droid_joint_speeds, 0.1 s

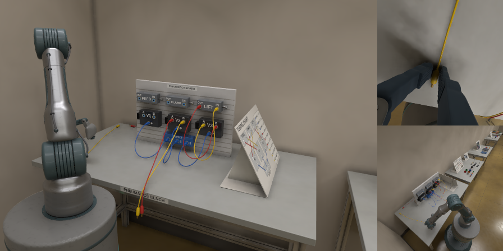R joints -52 26 123 -25 43 -132, 336 274 13, 13 -30 -95, 39 -86 32, 18. Torso joints 75. Base. Camera -523 -722 593, 85 43 -31, 46 -89 3

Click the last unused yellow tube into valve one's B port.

[0.01, -0.01, 0.02, 0.00, -0.03, -0.01, 0.91, 0.000, 0.000, 0.000, 0.00]
